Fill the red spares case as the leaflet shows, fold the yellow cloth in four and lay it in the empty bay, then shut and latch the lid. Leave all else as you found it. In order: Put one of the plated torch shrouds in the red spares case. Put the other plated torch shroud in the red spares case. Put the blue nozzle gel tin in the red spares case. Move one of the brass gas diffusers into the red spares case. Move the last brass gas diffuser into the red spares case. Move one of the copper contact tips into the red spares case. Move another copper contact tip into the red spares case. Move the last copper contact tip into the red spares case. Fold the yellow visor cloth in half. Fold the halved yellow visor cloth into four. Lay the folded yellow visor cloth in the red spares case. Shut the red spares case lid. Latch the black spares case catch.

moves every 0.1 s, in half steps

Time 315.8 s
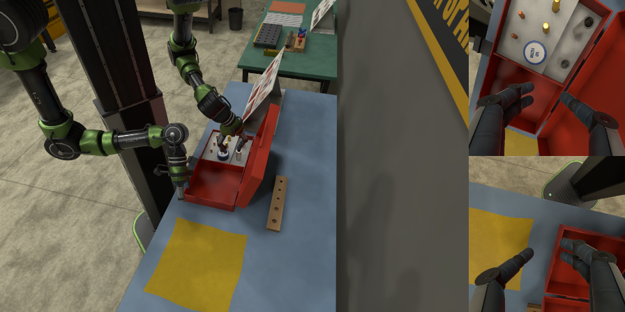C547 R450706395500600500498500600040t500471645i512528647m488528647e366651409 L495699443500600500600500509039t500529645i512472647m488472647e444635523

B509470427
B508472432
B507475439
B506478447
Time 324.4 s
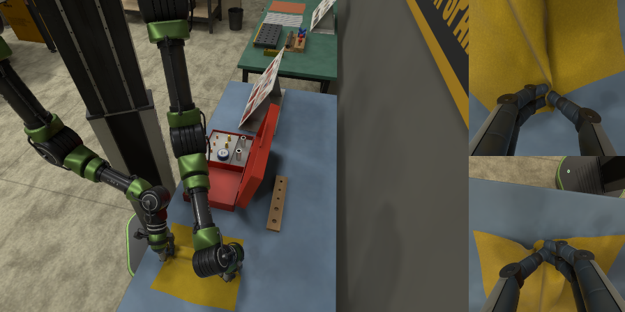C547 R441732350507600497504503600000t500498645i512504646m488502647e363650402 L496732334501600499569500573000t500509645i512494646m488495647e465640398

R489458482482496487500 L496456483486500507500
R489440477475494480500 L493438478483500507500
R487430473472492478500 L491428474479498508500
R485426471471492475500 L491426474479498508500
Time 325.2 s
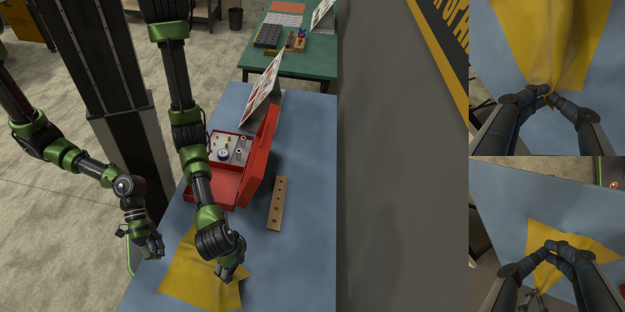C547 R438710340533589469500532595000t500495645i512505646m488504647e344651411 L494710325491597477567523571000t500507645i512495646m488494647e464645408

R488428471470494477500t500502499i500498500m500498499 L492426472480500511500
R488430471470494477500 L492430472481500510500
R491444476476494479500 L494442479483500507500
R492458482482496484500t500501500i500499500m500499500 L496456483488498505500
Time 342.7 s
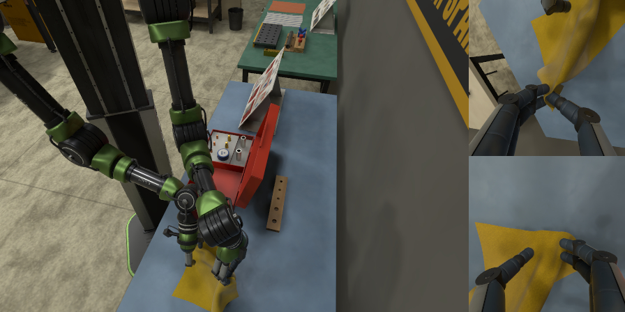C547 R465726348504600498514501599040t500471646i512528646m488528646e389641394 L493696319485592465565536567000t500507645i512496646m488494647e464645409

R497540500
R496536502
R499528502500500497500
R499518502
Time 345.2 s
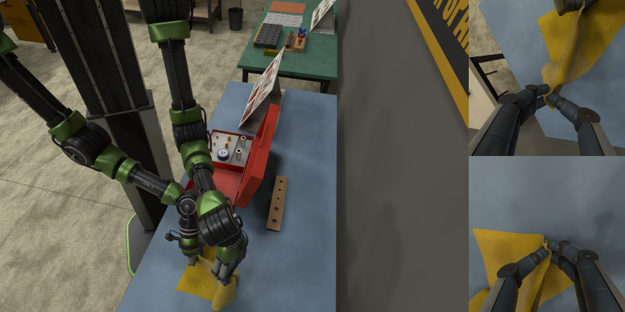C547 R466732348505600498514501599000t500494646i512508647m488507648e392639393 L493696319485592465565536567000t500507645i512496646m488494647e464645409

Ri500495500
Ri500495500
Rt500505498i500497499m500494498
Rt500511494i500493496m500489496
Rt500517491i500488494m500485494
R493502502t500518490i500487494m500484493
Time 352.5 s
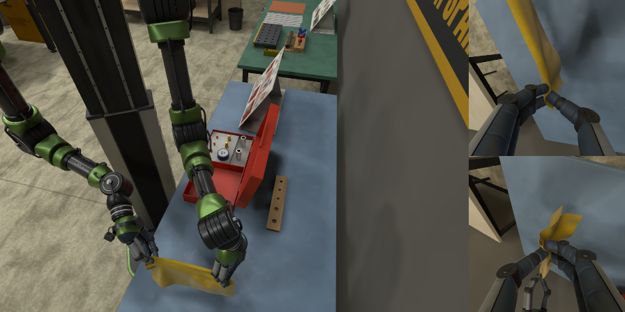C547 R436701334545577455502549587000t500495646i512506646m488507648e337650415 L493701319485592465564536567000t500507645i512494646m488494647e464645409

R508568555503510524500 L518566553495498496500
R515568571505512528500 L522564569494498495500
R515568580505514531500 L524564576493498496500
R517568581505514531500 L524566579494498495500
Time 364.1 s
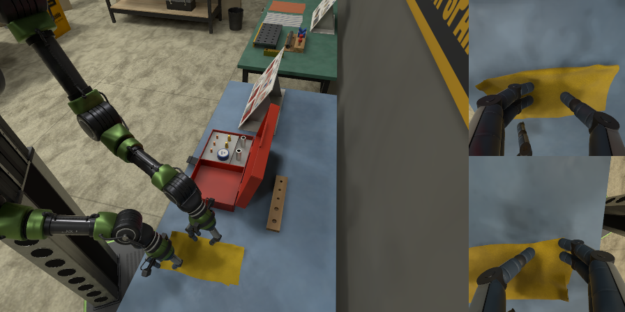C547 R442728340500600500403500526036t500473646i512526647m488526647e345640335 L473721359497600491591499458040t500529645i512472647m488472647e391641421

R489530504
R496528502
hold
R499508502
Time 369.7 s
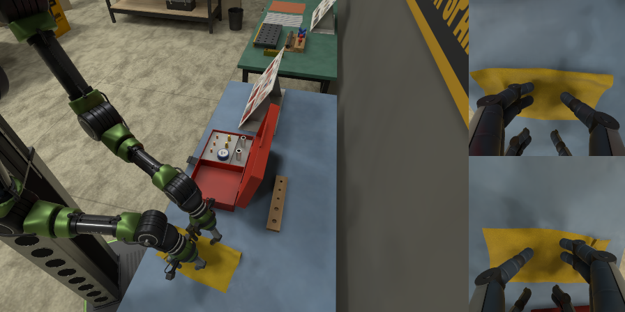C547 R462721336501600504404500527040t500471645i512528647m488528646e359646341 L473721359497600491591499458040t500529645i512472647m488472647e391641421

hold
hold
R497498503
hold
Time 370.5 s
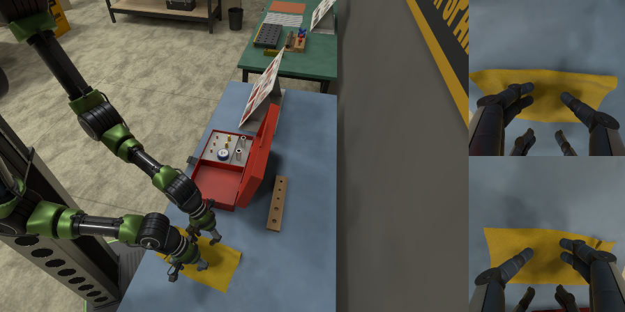C547 R463723336501600505403500525040t500471645i512528647m488528646e361647342 L473723359497600491591499458040t500529645i512472647m488472647e392641420

R487546515498496499500 L493544508503500500500
R489544512498496499500 L493544508503500500500
R492536509 L495536506
R496528505 L497528503
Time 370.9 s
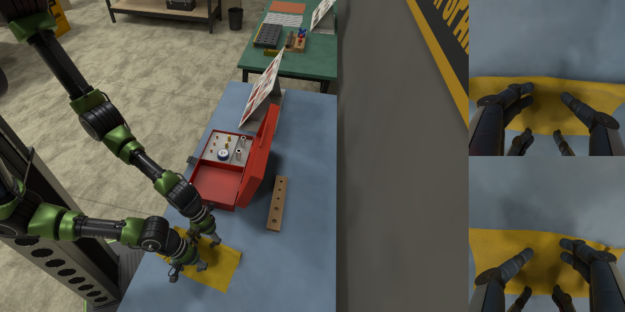C547 R462730338502600504403501523040t500471645i512528647m488528646e362647341 L472730360497600493591500458040t500529645i512472647m488472647e394639419

R497522503 L497522503
R497514503 L496514502
hold
R499504502 L496506502
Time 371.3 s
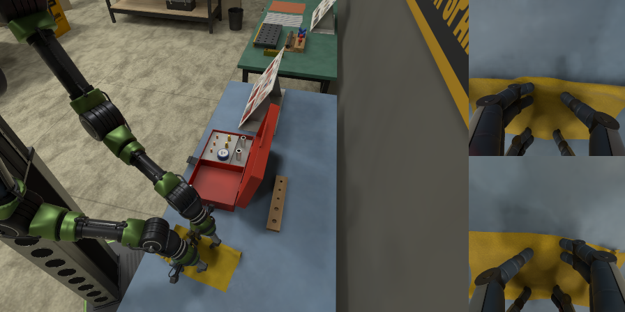C547 R462732338502600504403501523040t500471645i512527646m488528646e362647340 L472732360497600493591500458040t500529645i512473646m488472647e395638418

Rt500504500i500497500m500496500 Lt500496500i500503501m500504500
Rt500505500i500496500 Lm500505500
Lt500496500i500503501
Rt500505500i500496500m500496500 Lt500496500i500503501m500505500
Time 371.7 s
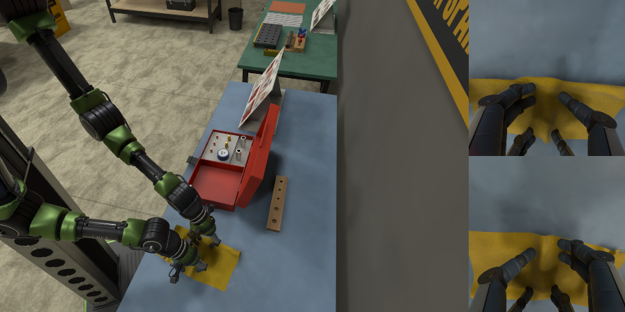C547 R462732338502600504403501523032t500475645i512524646m488524646e363647340 L472732360497600493591500458033t500526645i512475646m488477647e396638417

Rt500505500m500496500 Lt500496500i500503501m500505500
Ri500497501 Lt500496500i500503501m500505500
Rt500504500i500497501m500496500 Lt500496500i500503501m500505500
Rt500504501i500497501m500496501 Lt500496500i500503501m500505500
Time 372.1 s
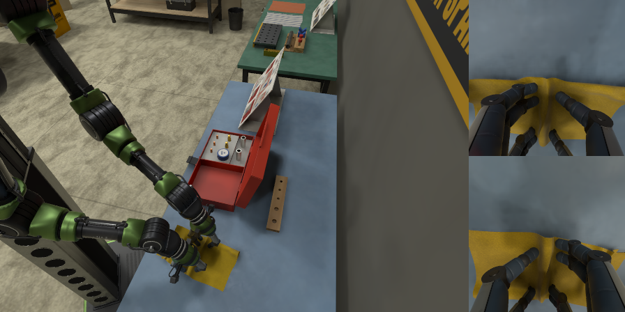C547 R462732338502600504403501523024t500480645i512520646m488520646e363647340 L472732360497600493591500458024t500521645i512478646m488482647e396638417

Rt500504500i500496500 Lt500496500i500503501m500505500
R497504500t500505500i500496500m500496500 Lt500496500i500503501m500505500
Rt500505500i500496500m500495500 Lt500496500i500503501m500505500
Rt500505500i500496501m500495500 Lt500496500i500503501m500505500
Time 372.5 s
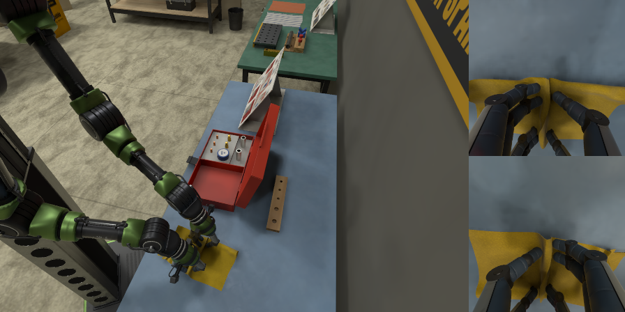C547 R462732338502600504403501523014t500485645i512516646m488516647e362647340 L472732360497600493591500458015t500517645i512482646m488487647e396638417

Rt500504500i500496501m500495500 Lt500496500i500503501m500505500
Rt500505500i500496500m500495500 Lt500496500i500503501m500505500
Rt500505500i500495500m500495500 Lt500496501i500503501m500505500
Rt500505500i500496500m500495500 Lt500496501i500503501m500505500
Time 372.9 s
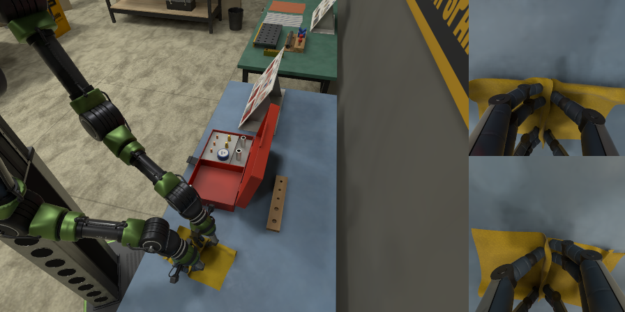C547 R462732338502600504403501523004t500490645i512511646m488511647e362647340 L472732360497600493591500458006t500513646i512486646m488493647e395638417

Rt500505500i500496500m500495500 Lt500496500i500503501m500506500
Rt500505500i500496500m500494500 Lt500494500i500504501m500506500
Rt500499500i500496500 Lt500494499i500504500m500506499
Ri500496500m500493499 Lt500494499i500505500
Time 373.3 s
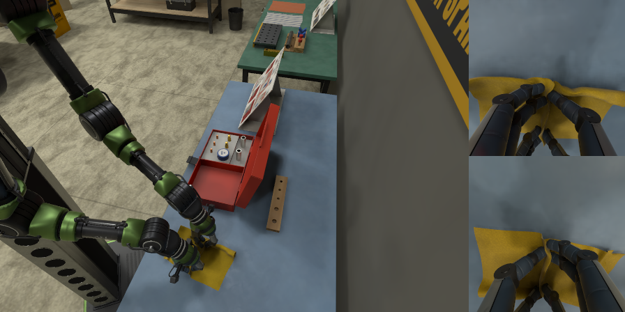C547 R462732338503600504403501523000t500491646i512508647m488508648e362647341 L472732360497600492591499458001t500510646i512489647m488495648e395638418

Rt500499499i500495500m500493499 Lt500499499i500505500m500503499
Ri500495500m500493499 Li500505500
Ri500495500m500498499 Li500506500
Ri500499500m500497499 Lt500493498i500502499m500506498
Rt500508497i500495498m500493497 Lt500487495i500506497m500511495
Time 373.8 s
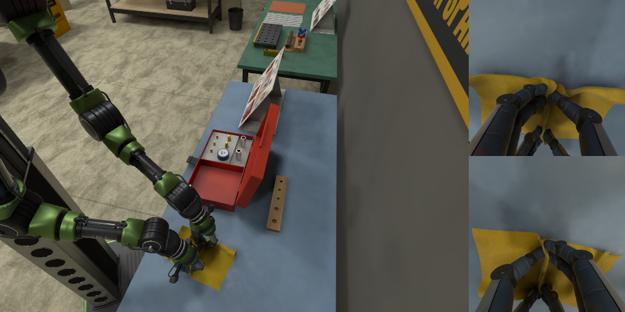C547 R462732338502600504403501523000t500488646i512503647m488505647e362647341 L472732360497600492591500458000t500511646i512493647m488495648e395638418

Rt500514494i500492495m500488495 Lt500482492i500510495m500515493
R498502499t500517492i500489494m500485493 L497504503t500482491i500511495m500516492
R498488499m500486493 L497490503502500501500t500482491
R497466500502500501500 L497470503
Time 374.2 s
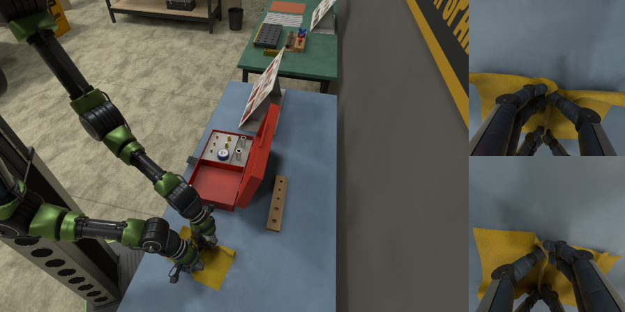C547 R462732338502600504403501523000t500490645i512503646m488503647e362647341 L472732360497600492591500458000t500509645i512492646m488496647e395639418

R499436502503502500500 L499438504502498501500m500515493
R499412504504502501500 L499412507502496501500
R499396510504502501500 L501396514503492503500
R503392518506502502500 L504392522503492503500
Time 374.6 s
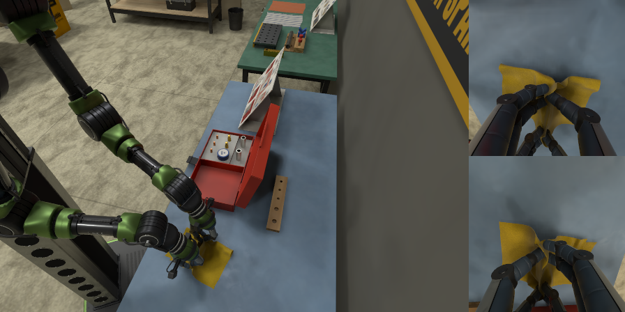C547 R462720339502600507403500524000t500490645i512503646m488503647e359646341 L472720360496600493592501460000t500508645i512495645m488496648e391642421

R509392526506502502500 L509392532505490504500
R514396533506502502500 L513396540505490504500
R520402544506500502500 L517402550505488504500
R523408555506498502500 L519408560505484504500
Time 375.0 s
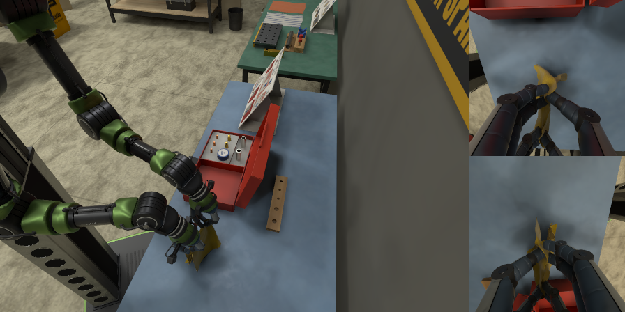C547 R465702344501600510403499525000t500490645i512503646m488503647e361647339 L474702366495600495594503465000t500508645i512495645m488496648e389643424

R529420568509496502500 L522420572505480504500
R533432577509494502500 L524432585505476504500
R538450587508492499500 L526450595504474501500
R540462594508492499500 L529464603504472501500
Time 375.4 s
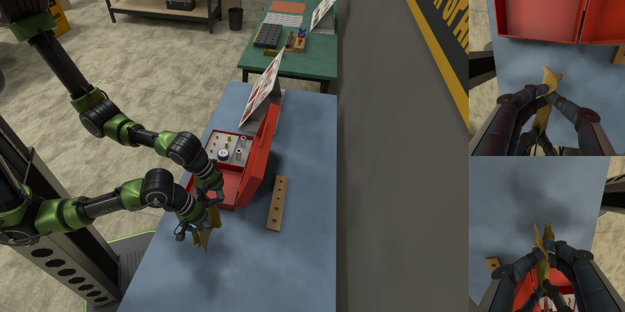C547 R470691356500599514402497522000t500490645i512503646m488503647e369649336 L479690378494600496597505477000t500508645i512495645m488496648e390643427

R542472598508490499500 L530474606504472498500
R543478599508490497500 L531478607504472498500
R543484599507492492500 L531484607502474494500
R543488599506494490500 L533490608501476490500
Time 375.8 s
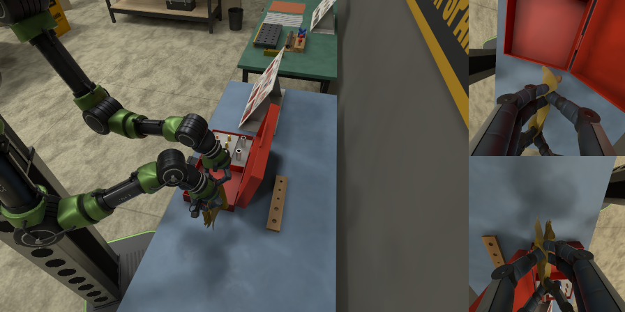C547 R478687373501598518401498517000t500490645i512503646m488503647e381651337 L484687396495600496600505493000t500508645i512495645m488496648e390644432

R542494601505494483500 L533496608499478483500
R542500601504496477500 L534502607499480477500
R541506599504498471500 L535504605498484472500
R541508599502500467500 L535510605496486468500
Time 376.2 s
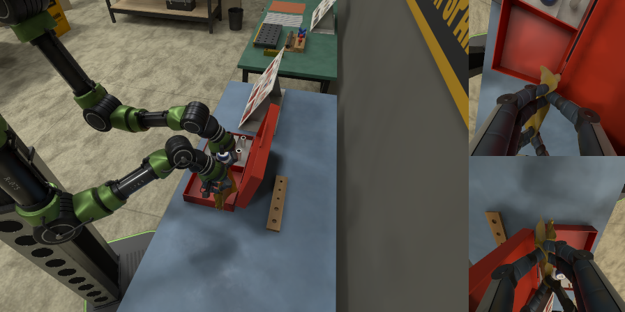C547 R486687389511597521401509514000t500491645i512503646m488503647e388651339 L491687413507600495600494505000t500508645i512495645m488496648e387646438

R539510598502502467500 L537510604496488465500
R537510594502502467500 L535512600496488468500
R531510577502500473500 L529510582497490473500
R522506557501500477500 L521508561497492479500
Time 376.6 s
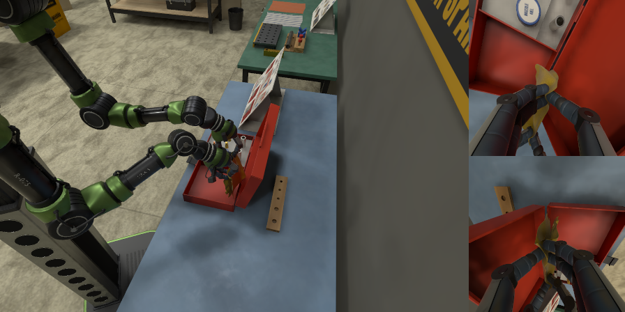C547 R493688405528594521405526515000t500491645i512503646m488503647e393651343 L497688429525597493596476512000t500507645i512495645m488495648e381648442

R512504532 L511504536
L505502518501496493500
hold
hold
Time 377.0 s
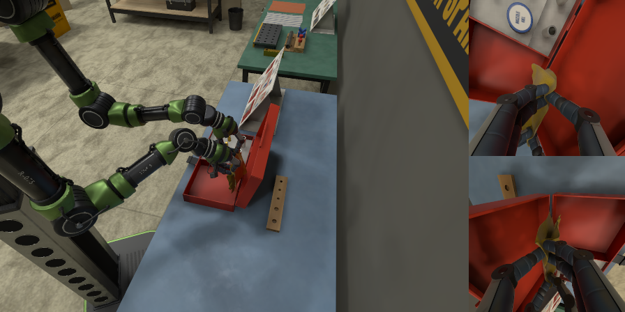C547 R495689410534592521406531515000t500491645i512503646m488503647e394651344 L499689433530595493595471514000t500507645i512495645m488495648e380648443

hold
hold
hold
hold
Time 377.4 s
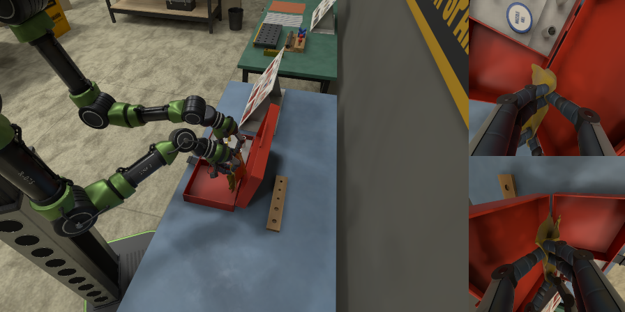C547 R495689410534592522406531515000t500491645i512503646m488503647e394651344 L499689433530595493595471514000t500507645i512495645m488495648e380648443

hold
hold
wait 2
R500516494500500503500 L500514500500500503500
R500534494500500506500 L502532501500500506500
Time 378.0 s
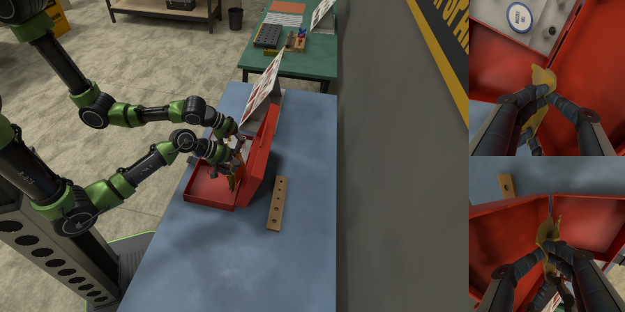C547 R495690410533592522406530515000t500491645i512503646m488503647e394651344 L499690433529595493595472514000t500507645i512495645m488495648e380648443

R501558493502500510500 L503556500502500510500
R498572493502502513500 L499570502502500513500
R486576495501502514500 L486574504504500514500
R470570498501500514500 L471570506502500513500
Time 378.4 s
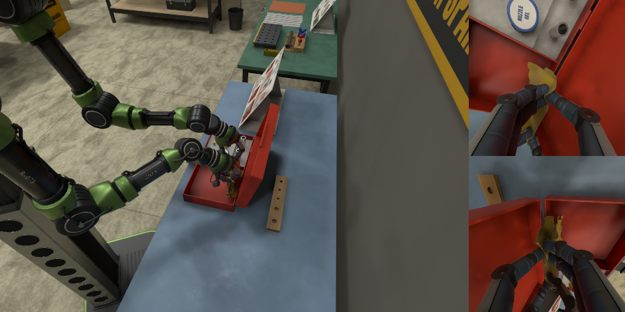C547 R495702409527594522404523516000t500491645i512503646m488503647e396651345 L499702433522597494597479514000t500507645i512495645m488495648e383648443

R453562502502500513500 L455562509504500511500
R444558504504500511500 L445558511504500511500
R441558504502500510500 L441556512504500511500
R441558504501500511500 L441556512502500510500
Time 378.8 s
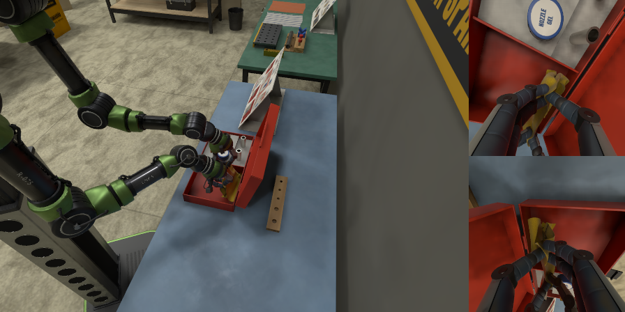C547 R486712411521595524403517515000t500491645i512503646m488503647e393651343 L490712434516599496598485513000t500507645i512495645m488495648e379649443

R442558505501500511500 L443558511502498510500
R442558505501500511500 L443558511502498510500
R441556504501500511500 L444556512504500511500
R444552504502500513500 L445552511502500513500
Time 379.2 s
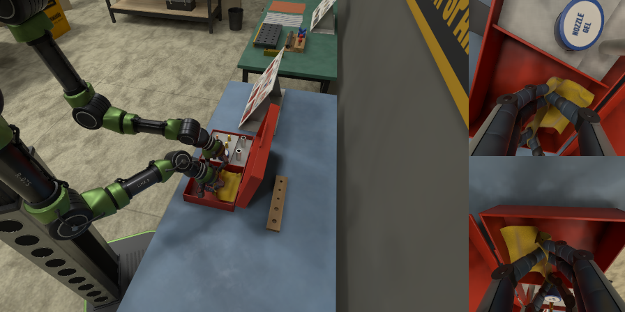C547 R477721412514596525402511515000t500491645i512503646m488503647e391651342 L481721436510599497599490513000t500507645i512495645m488495648e374650444

R446546504501500514500 L450546509502500513500
R453540502501502514500 L454540510504500514500
R459534501501500514500 L461534508504500514500
R466528499502500513500 L469526508504500511500t500485492i500508496
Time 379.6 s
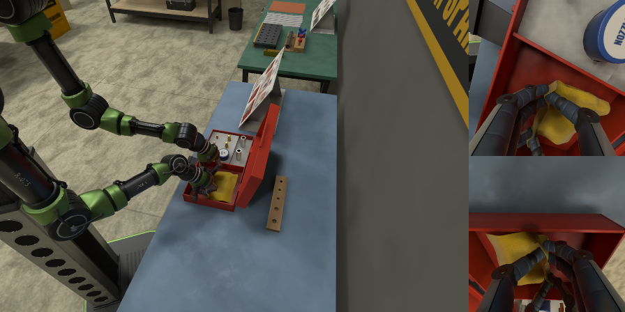C547 R469728414507596526401503516000t500491645i512503646m488503647e391651341 L473728437502600498599498513000t500508645i512495645m488495648e371650444

R477518499t500509496i500496497m500494496 L478518504t500491495i500503498m500508495
R487510497t500497499i500508500m500507499 L487508502502500504500t500504499i500493500m500495498
Rt500489501i500516501m500515500 Lt500512500i500486501m500486498
Rt500488501i500517501m500516500 Lt500515501i500486502m500485499
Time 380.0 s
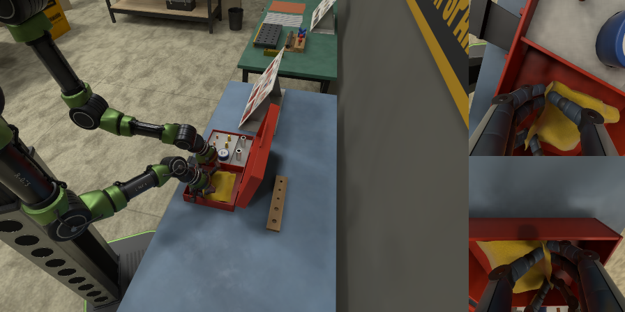C547 R467730413504596526401500516009t500485645i512511646m488512646e391651341 L471730438500600499599500513008t500513644i512487645m488489646e371650444

Rt500490501m500513500
Rt500496500i500506500m500506500 Lt500505501m500494501
Rt500499500
R497496500 L500496500
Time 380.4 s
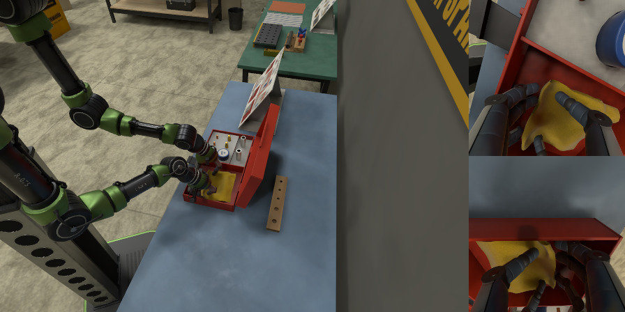C547 R467730413504596526401500516024t500479645i512520646m488520647e391651341 L471730438500600499599500513025t500521646i512480647m488479647e371650444

R498482499498500496500 L500482500498500496500m500501500
R501464498499502492500t500495500i500505500m500504500 L503462500498500490500t500504500i500496500m500497500
R503442497499502486500t500487500i500513500m500513500 L503442500496496486500t500512500i500488500m500488500
R501430496502506483500t500483500i500517500m500517500 L504432498492492485500t500518500i500482500m500481500
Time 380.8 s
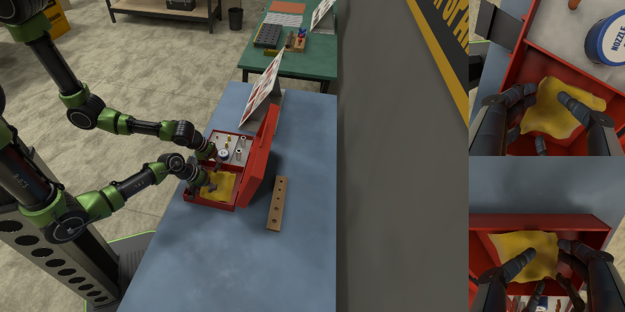C547 R468723413510596526402505517038t500472646i512527646m488527647e389651340 L472723438505600497599495514037t500528646i512474647m488474647e368651445

R495438493508514485500 L507440501484476491500
R491454489515524489500t500492500 L509456502474462499500
R488468484519530493500 L516466503466446505500
R486472480524530494500 L520468502458436508500
